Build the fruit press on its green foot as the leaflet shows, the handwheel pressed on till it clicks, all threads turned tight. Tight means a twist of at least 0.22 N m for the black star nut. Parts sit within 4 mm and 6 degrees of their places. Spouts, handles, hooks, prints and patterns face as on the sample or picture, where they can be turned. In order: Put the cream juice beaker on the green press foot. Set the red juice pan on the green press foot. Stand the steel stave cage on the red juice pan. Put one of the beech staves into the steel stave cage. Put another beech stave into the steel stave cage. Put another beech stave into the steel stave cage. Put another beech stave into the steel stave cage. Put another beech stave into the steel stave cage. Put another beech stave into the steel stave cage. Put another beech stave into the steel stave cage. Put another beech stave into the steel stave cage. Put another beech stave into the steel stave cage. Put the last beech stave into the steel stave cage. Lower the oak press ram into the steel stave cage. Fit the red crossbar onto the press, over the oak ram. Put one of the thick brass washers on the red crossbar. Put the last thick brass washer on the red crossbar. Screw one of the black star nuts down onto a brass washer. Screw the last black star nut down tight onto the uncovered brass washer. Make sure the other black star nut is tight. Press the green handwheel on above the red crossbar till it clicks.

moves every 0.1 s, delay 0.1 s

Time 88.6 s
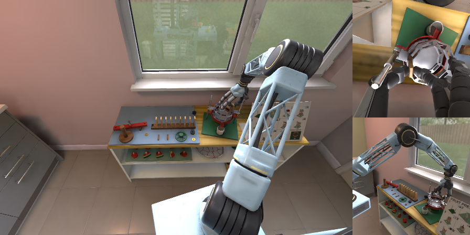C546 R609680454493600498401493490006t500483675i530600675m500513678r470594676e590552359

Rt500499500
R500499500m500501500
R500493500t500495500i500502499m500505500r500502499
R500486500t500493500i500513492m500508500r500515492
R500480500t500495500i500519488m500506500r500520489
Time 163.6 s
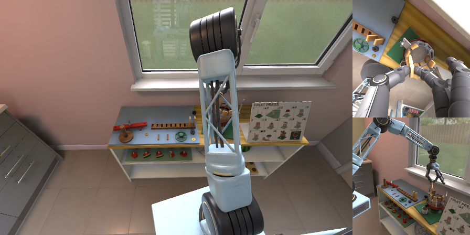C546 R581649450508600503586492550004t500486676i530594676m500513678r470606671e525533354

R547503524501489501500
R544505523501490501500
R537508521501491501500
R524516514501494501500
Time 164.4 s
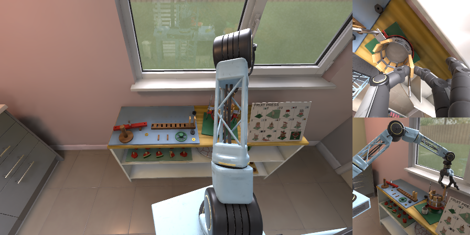C546 R605660463504600504575494566004t500486676i530594676m500513678r470606671e546548369

hold
hold
hold
R500500500
R500502500500499500500
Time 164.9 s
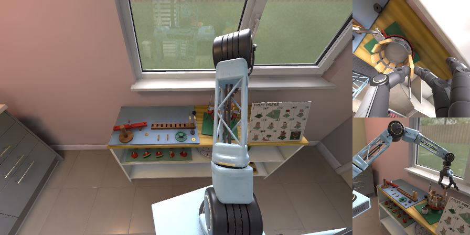C546 R605660463504600505575494566004t500486676i530594676m500513678r470606671e546548369

R500506499501499499500
R500510499
R500511499501499499500
R500514500
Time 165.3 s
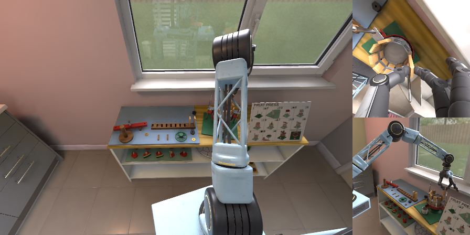C546 R605663463505600506574492566004t500486676i530594676m500513678r470606671e546548369

R500519500
R500523500
R500525499
R500522499
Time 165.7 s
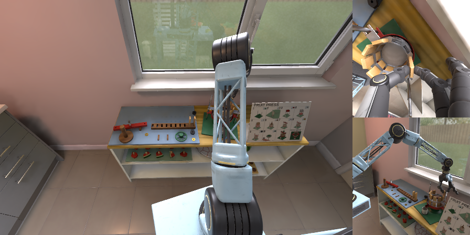C546 R605672463506600506574492567004t500486676i530594676m500513678r470606671e546551371

R499516500
R500512500
R500510500
R500507500
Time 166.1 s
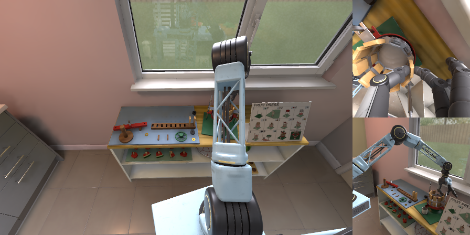C546 R605679463506600506574492567004t500486676i530594676m500513678r470606671e547554373

hold
hold
R500501500t500508497m500487495r500501499
R500502500t500501499m500498499r500501500
Rt500499500m500501500r500501500
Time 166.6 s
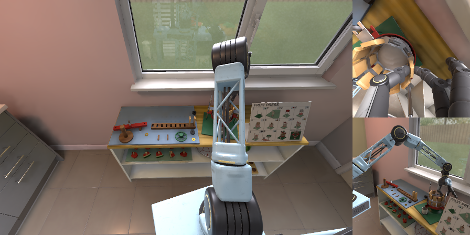C546 R605680463506600506574492567005t500485676i530594676m500514678r470605672e547555374

hold
Rt500499500
R500499500t500499500m500500499
R500493500t500495500m500503500
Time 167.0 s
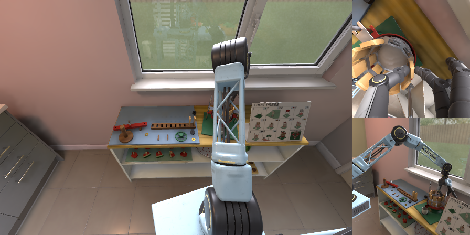C546 R605681463506600506574492567008t500484676i530594676m500515678r470606672e547555374

R500487500t500493500i500514493m500506500r500508494
R500482499i500517491r500511492
R498481497500501500500i500520487m500503500r500509493e493492494
R490484488499504500500t500499500i500515489r500515488
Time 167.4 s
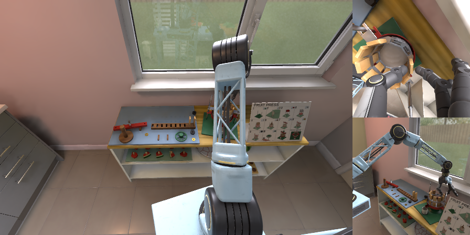C546 R605675463506600506574492567019t500478676i530608670m500520678r470610669e547553373

R480489478499506499500i500513490
R472494469500508499500
R466498465500511499500i500505496r500509492
R462499466499512499500r500505496
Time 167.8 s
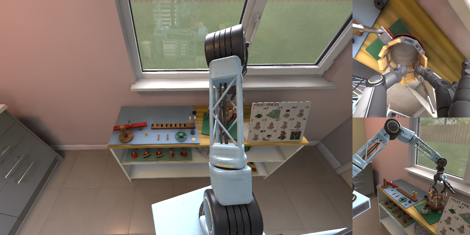C546 R595671453507600506581491558020t500477676i530623659m500521678r470620661e538544366

R458499469499512499500r500505496
R456501472499512498500i500501499
R454503476499512498500r500501499
R452507482500513498500r500501499
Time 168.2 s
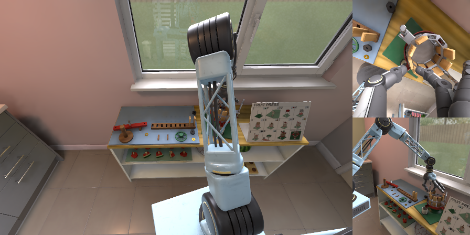C546 R577671440510599504590489542020t500477676i530624657m500521678r470624658e524536357

R451511486500513499500r500502498
R450514491500512499500
R451515495500511498500
R451516499500511498500e459515498
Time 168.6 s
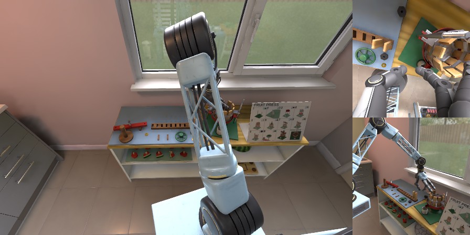C546 R556676434513599503596487524020t500477676i530624657m500521678r470623659e509535352

R452517503500511499500
R455520506500510499500
R461521507501509499500
R469519506501506499500
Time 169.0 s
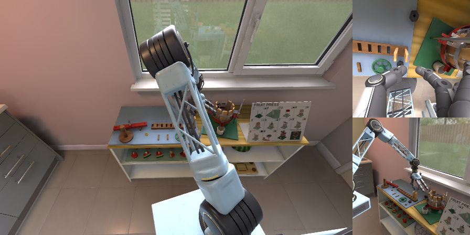C546 R534685436516599501599484507020t500477676i530624657m500521678r470623659e489545352

R476515506500505500500
R484511505500503500500
R490507503501502500500
R495503501
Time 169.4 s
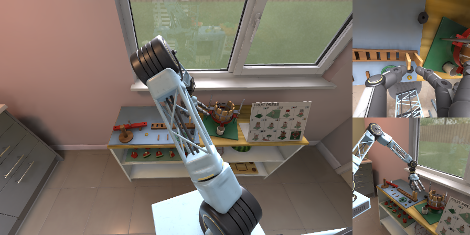C546 R526690438516599500599484502020t500477676i530624657m500521678r470623659e484549353

hold
hold
hold
R501506500
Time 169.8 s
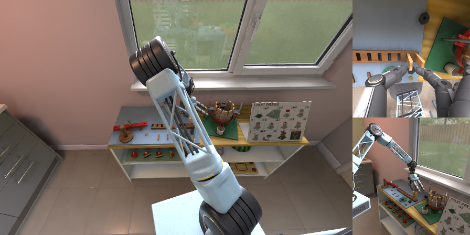C546 R526690439516599501599484501020t500477676i530624657m500521678r470623659e483550353

R500513501
R499516501
R498514500
R497510499
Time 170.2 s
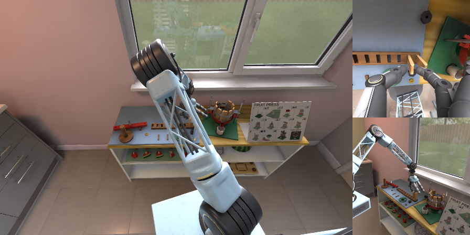C546 R525695439516599500599484501020t500477676i530624657m500521678r470623659e483552356

R496507499
R497503500
R499501500
hold
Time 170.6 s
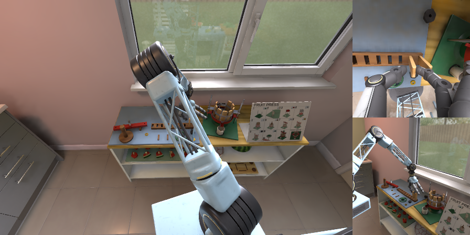C546 R524698439516599501599484501020t500477676i530624657m500521678r470623659e482554357

hold
Rt500502500m500498500r500502498
Rt500505500m500495500
hold
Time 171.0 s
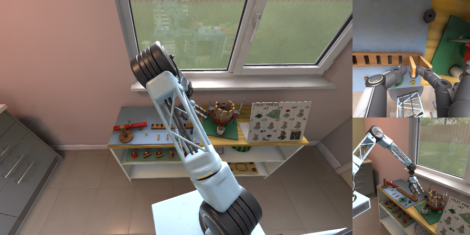C546 R524698439516599501599484501019t500478676i530624657m500520678r470623659e482554357

Rt500505500m500495500
Rt500505500m500495500
Rt500505500m500495500
Rt500502500m500498500
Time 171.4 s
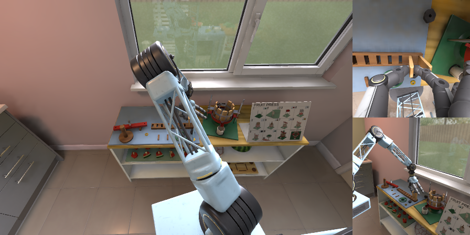C546 R524698439516599501599484501008t500483676i530624657m500515678r470622659e482554357

Rt500504498i500498502m500492497r500501499
Rt500509495i500493506m500484492r500498502
Rt500513494i500493506m500478489r500494505
R500498500t500513494i500492506r500492506
R499492500i500492506r500492506
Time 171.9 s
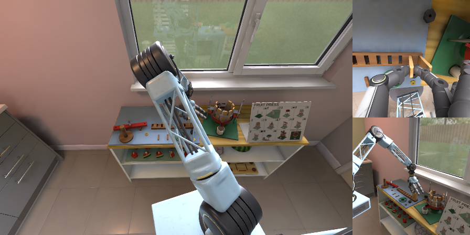C546 R524698439516599501599484501004t500485675i530619661m500513677r470619662e482554357

R498485500i500492506m500480491r500494504
R498478502500501500500i500492505r500498501
R499473505500503500500i500492505
R501468514500507501500i500492505r500502498
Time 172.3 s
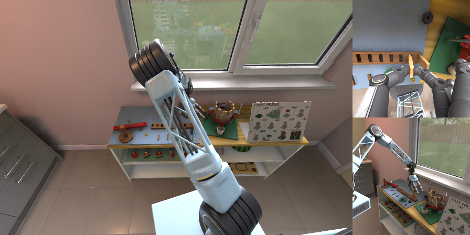C546 R524692439516599501599484501004t500485675i530610668m500512677r470606672e482551354

R503463523501512502500t500513495i500492505
R507460528501516502500i500492504
R511458528501517502500
R515457527501518502500
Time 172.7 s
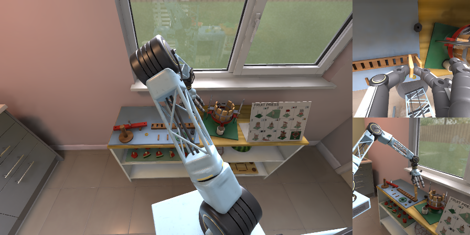C546 R525676448514599499598486484004t500485675i530600674m500513677r470602674e484549353

R518458525502518502500i500497501
R522465522502518502500e511504511
R527473520501517502500
R530483519501517502500
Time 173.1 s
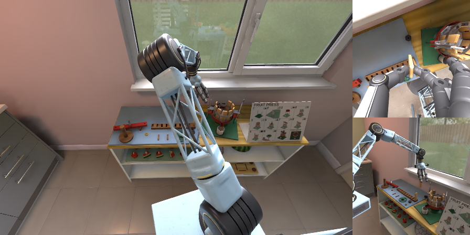C546 R534657459510599498589490455004t500485675i530595676m500513677r470602674e491551359

R535490516501518501500
R538494513501518501500
R541494512501518502500
R546494509501518502500
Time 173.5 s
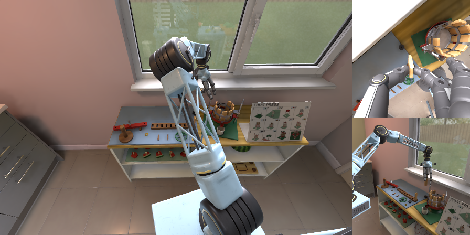C546 R547653465508600497576492435004t500485675i530595676m500513677r470602674e497554365

R550494507500518502500
R551494504500517501500
R552495502500516501500e528510515
R549500500500514501500e526511514
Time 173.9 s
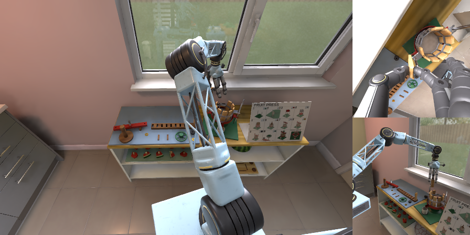C546 R568651468505600495556493417004t500485675i530595676m500513677r470602674e510558372

R543507499501512501500
R527517499500507500500
R511523499500503500500
R501520500
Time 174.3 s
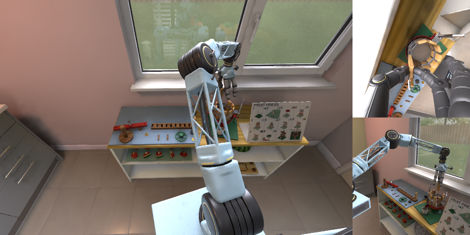C546 R585654468502600495541494409004t500485675i530595676m500513677r470602674e519563378

R501513500
R501505500
R500502500
hold
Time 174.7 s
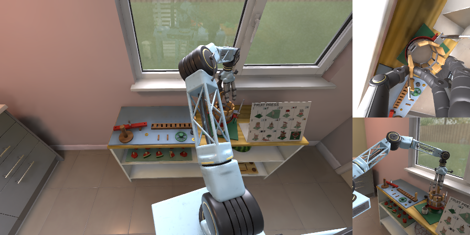C546 R586660468502600495540494409004t500485675i530595676m500513677r470602674e520565379

hold
R499504500
R498508500500500499500
R498511500
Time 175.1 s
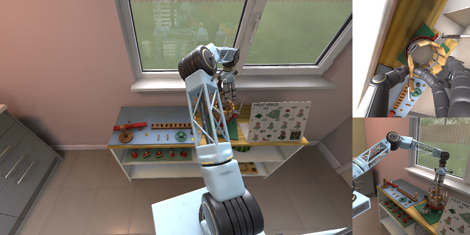C546 R586661468502600495540494409004t500485675i530595676m500513677r470602674e520565379

R499513499
R500518499
R500523500
R500525500
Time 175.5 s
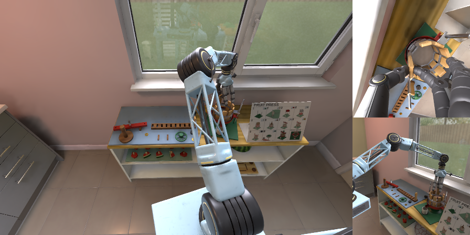C546 R586668468503600495540494409004t500485675i530595676m500513677r470602674e519568381

R500522500
R500516500500500500500e498511505
R500513499
R499510500
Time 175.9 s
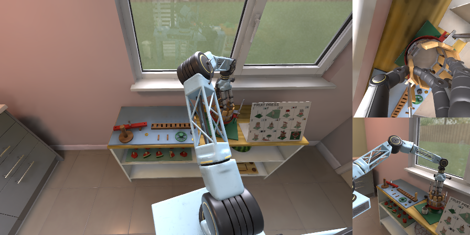C546 R586678468503600494540493409004t500485675i530595676m500513677r470602674e518573383

R500506500
R500503500
hold
R500500500
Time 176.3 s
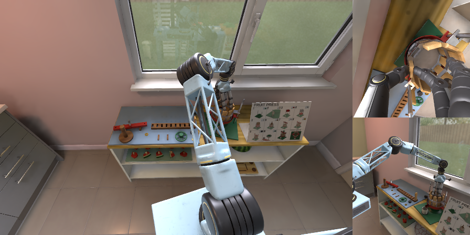C546 R585679468503600494540494409004t500485675i530595676m500513677r470602674e518574383

hold
Rt500510496m500484493r500505497
Rt500503499m500495498r500502499
R500501499t500499500m500501500r500501500
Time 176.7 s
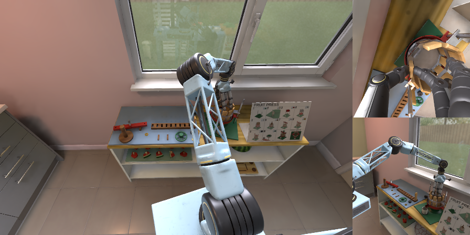C546 R585679468503600494540494409004t500485675i530595676m500513678r470602674e518574383

hold
Rt500499500
Rt500499500m500500499r500498501
R500499500t500497500i500505497m500503500r500503499
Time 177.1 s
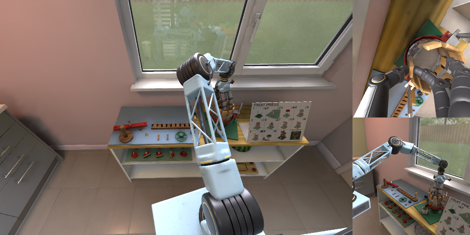C546 R585680468503600494540494409008t500483676i530595676m500515678r470602674e518574383

R500494500t500494500i500513493m500506500r500510493
R500487500t500494500i500517491r500516489
R500482500t500496500i500520487r500511492
R499479499500499500500i500516489
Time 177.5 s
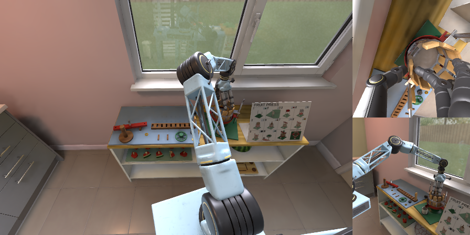C546 R585675468503600494540494409019t500478676i530612667m500520678r470614666e518571382

R492475496500495500500i500511491r500510492
R485471491500490500500i500506495
R479466488500486500500i500503497r500507494
R476465485500483501500
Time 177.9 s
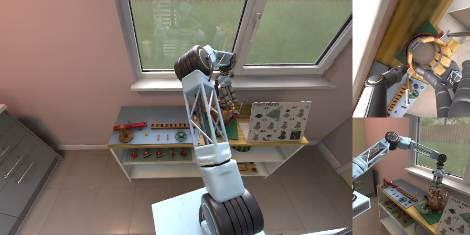C546 R581665465504600495549494413020t500477676i530623658m500521678r470622659e516565378

R474470484499482501500r500502498
R474477484499483500500e483476478
R473487485500483500500i500501500e483480480
R473496485500482500500
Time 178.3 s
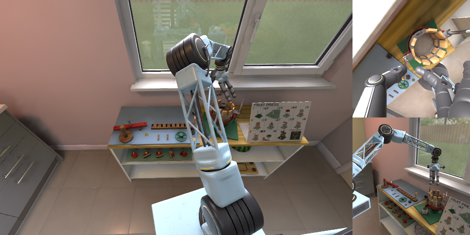C546 R570653459504600496570495429020t500477676i530624657m500521678r470624657e510552368

R474505485499482500500
R474512485499483500500
R474520484500483500500
R474524484500482501500
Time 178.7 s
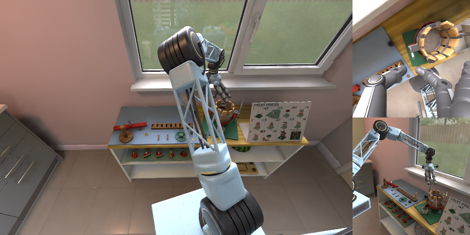C546 R558656452505600498587494451020t500477676i530625657m500521678r470625657e504545360

R474527484500482500500
R474528485500483500500
R473528484500483500500
R475528485500483500500
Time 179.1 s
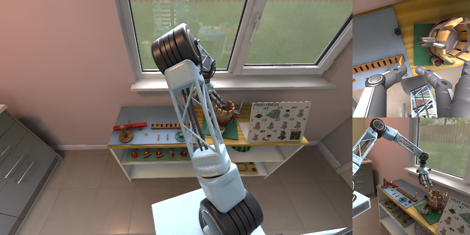C546 R547668445505600499597495475020t500477676i530625657m500521678r470625657e500542356

R477530486500484500500
R480532488499487500500
R487531492499491500500
R493527495500495500500
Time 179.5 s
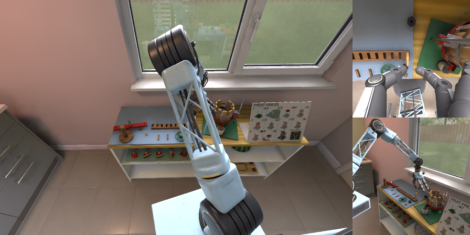C546 R538682440506600499600494498020t500477676i530625657m500521678r470625657e497543355

R497519497
R498512498501499500500e496506504
hold
R499502500
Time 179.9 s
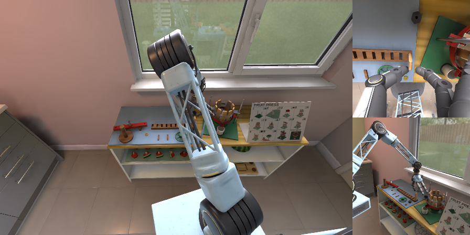C546 R536690439506600500600494501020t500477676i530625657m500521678r470625657e496546358

R501500500500500500500
hold
hold
R500506500
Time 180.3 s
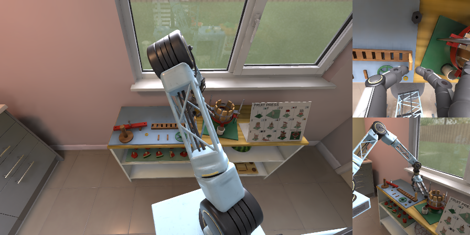C546 R536690439506600500600494501020t500477676i530625657m500521678r470625657e496547358

R501512500
R501515500
R500514500
R500512500
